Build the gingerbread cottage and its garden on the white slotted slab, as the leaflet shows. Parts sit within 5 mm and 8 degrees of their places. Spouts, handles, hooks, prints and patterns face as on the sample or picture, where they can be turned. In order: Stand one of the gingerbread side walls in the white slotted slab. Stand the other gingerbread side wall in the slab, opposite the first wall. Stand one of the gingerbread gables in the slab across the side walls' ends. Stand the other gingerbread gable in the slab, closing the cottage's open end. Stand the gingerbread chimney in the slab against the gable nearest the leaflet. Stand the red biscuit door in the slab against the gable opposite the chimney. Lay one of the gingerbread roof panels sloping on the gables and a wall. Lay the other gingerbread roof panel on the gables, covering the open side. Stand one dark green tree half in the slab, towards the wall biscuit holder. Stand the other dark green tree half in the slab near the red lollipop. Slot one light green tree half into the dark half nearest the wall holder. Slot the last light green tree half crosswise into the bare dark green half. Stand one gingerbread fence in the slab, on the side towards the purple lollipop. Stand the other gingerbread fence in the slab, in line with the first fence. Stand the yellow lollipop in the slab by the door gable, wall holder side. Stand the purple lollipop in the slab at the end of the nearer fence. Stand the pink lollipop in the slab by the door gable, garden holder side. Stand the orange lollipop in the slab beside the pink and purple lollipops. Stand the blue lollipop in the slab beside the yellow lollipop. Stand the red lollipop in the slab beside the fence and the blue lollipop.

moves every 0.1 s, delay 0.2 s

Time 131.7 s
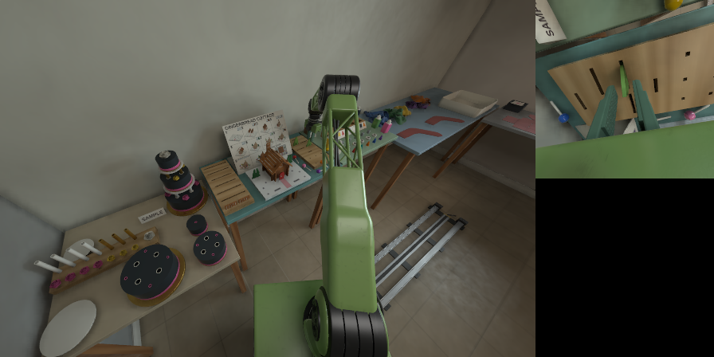C546 R575683520500600500553500415026e564565419

hold
R500500500500500500500
hold
hold
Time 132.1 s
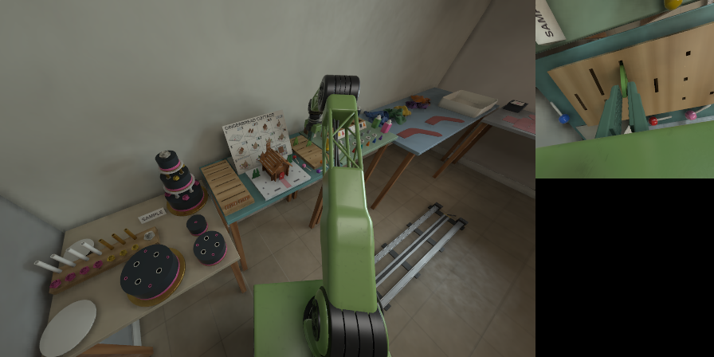C546 R575683520500600500552500415005e564565419

hold
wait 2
R500498500
R500496500
R500492500
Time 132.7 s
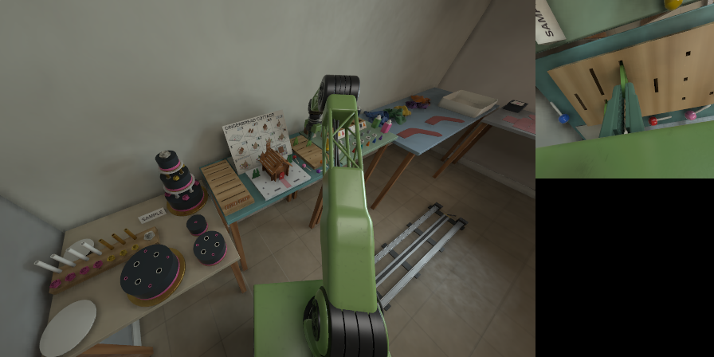C546 R575683520500600500552500415005e564564419

R500490500
R500488500
R499487499
R495488494
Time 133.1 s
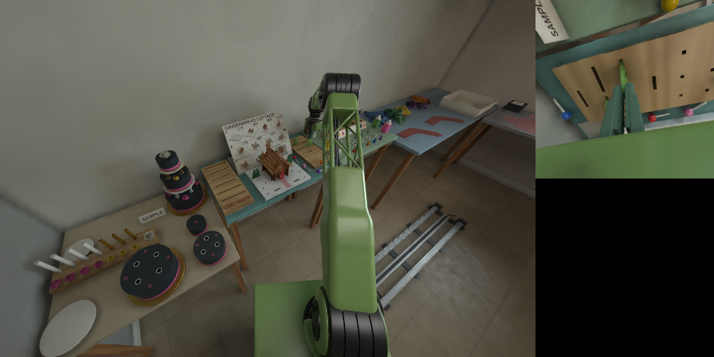C546 R575679520500600500552500415005e564562418

R489488488500498500500
R480484480500494500500
R473479473500489500500
R469476468500485500500
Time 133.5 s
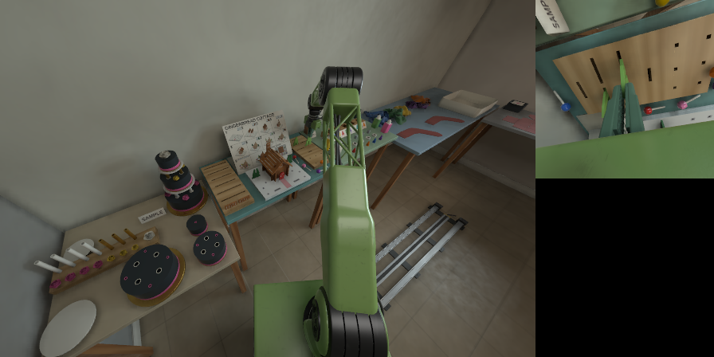C546 R570673515500600500556500417005e561554414

R469476468499483500500
R469477468499482500500
R469477468499482500500
R469477467500482500500
